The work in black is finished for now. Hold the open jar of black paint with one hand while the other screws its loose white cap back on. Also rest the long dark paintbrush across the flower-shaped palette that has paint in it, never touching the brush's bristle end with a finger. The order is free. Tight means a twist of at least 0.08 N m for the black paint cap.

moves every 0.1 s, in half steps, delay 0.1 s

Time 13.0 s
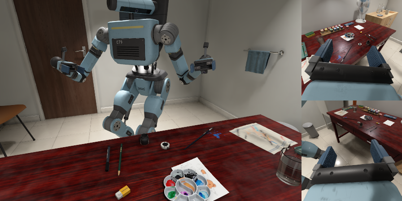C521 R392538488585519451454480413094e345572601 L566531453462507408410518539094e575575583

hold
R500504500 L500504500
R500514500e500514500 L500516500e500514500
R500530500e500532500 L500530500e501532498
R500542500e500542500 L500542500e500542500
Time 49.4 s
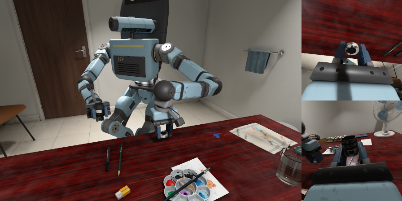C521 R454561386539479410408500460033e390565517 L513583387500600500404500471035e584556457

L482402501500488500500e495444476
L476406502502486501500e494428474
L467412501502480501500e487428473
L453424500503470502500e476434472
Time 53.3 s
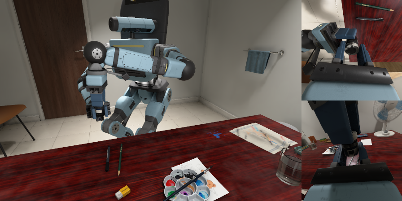C521 R454561387539479410408500460033e390565517 L453553390495600499506500400035e541530437

L500502500501500491500
hold
hold
hold
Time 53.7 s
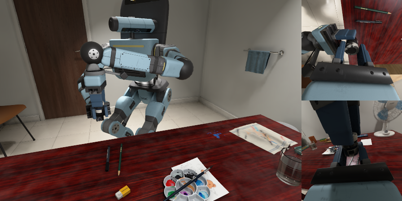C521 R454561387539479410408500460033e390565517 L453553390500600499506499400035e538529437

L502502501501518498507
L502502501501540498500
L502502501500562500500
L500502500500580500500
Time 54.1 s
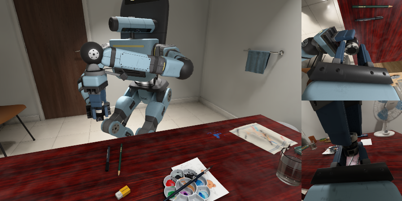C521 R454561387539479410408500460033e390565517 L453553390500600499486499401035e538528437

L500502500501592498500
L502502501501598498500
L502502501500600500500
L502502501502600501500
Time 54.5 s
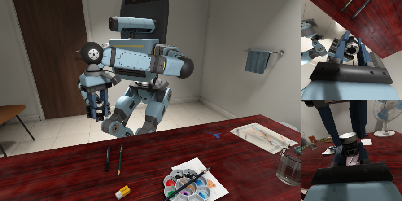C521 R454561387539480410408500460033e390565517 L453553390500600499425499434035e539527437

L502502501501600498500
L502502501501600498500
L502502501501600498500
L502502501500602500500
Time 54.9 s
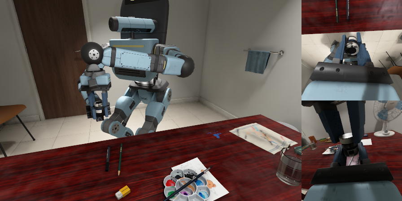C521 R454561387539479410408500460033e390565517 L453553390500600500400500505036e539526437

L502502501500602500500
L503502500501600498500
L503502500501600498500
L502502501500600500500
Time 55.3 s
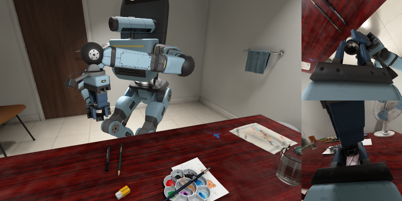C521 R454561387539479410408500460033e390565517 L453553390500600500432500573036e540525437

L502502501500600500500
L502502501501600498500
L503502500503600500500
L503502500503600500500
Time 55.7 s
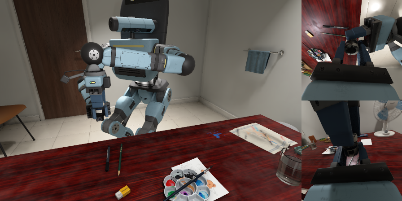C521 R454561387539480410408499460033e390565517 L453554390500600499492501600035e540524437

L503502500501600498500
R498498499 L500502500501602498500
L502502501501602498500
L502502501501600498500
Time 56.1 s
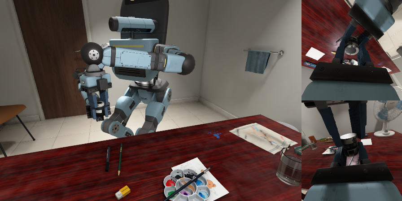C521 R454561386539480410408500460033e390565517 L453554390500600499571500570035e540523437

L502502501503600500500
L500502500501598498500
L502502501501590498500
L502502501501580498500
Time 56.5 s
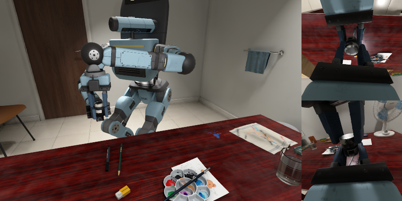C521 R454561386539479410408500461033e390565517 L453554390499600499600501504036e540522437

L502502501501568498500
L500500500501558498500
L500500500500536500500
hold
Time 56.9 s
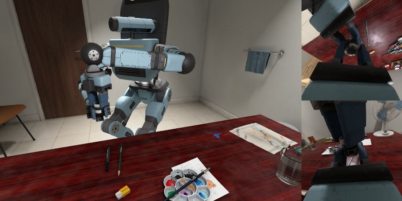C521 R454561386538479410408500461033e391565517 L453554390500600500591500458036e540522437

hold
R500500503500498500527 L500500500498502499504
hold
hold
hold
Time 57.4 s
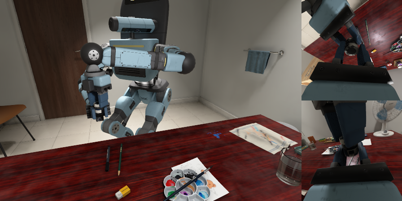C521 R454561386538479410408500461039e390565517 L453554390500600500590500456035e540522437

L500500500
hold
R502498501500500500504
R499498509
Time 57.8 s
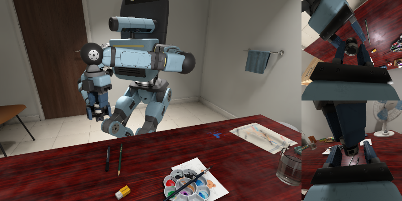C521 R454561387539479410408500460060e390565517 L453554390500600499590500456035e540522437

R492500521500500500512
R482500541 L502500501
R476494557500500500513e474578553 L504500501
R470492565498500499500e447552548 L513502502500496500500
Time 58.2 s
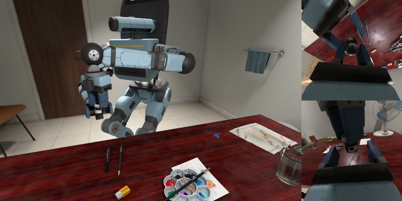C521 R452561391539480410408500461076e388573522 L453554390500600499590500456035e540522437

R472490566 L520502503500494500500
R472492566500500500505 L530504502502492501500
R472494566 L551510505502486501500
R475498561 L570520506500482500500
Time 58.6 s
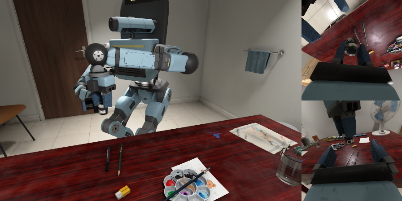C521 R446559406538479410408500461094e372578530 L457555390500600500591500460035e545523437

R483498544 L581530507500480500500
R490498527 L583540508501480498500
L581552507501480498500
R499500502 L575562505500482500500
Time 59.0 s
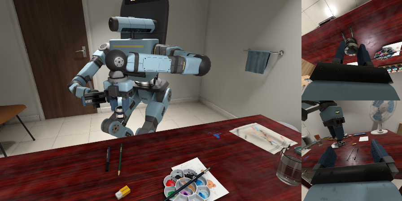C521 R441558416538479410408500461094e361577535 L474561392500600500596500473035e561526440

L570566506500486500500
L560566506500488500500
L546566504500490500500
L535564503500492500500
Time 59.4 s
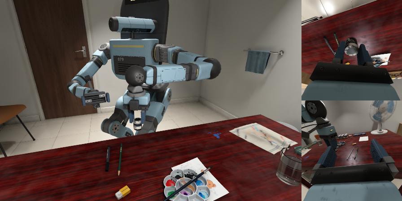C521 R441558416539479410408500461094e361577535 L489575393500600500599500485035e575531446

L520556502e514508508
L509546501500498500500e503508502
L502534501
L500524500
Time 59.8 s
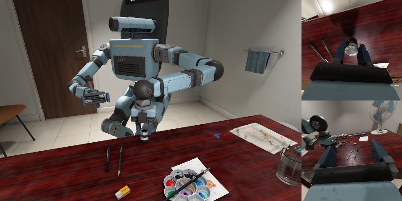C521 R441558416539479410408500461094e361577535 L495588394500600500599500489035e578534448

L498512499
L500506500500500500521
L500502500
hold
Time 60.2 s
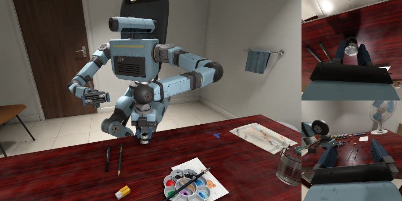C521 R441558416539479410408500461094e361577535 L495591394500600500599500489035e578535448

hold
hold
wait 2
L500494500
L500484500500500500503
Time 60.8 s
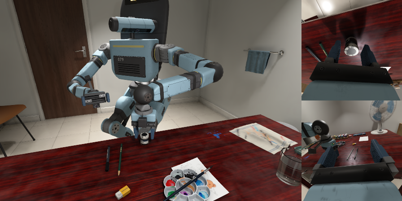C521 R441558416539479410408500461094e361577535 L495591394500600500599500489056e578535448

L502470504
L503458510500500500515
L505446521
L507442535500500500515
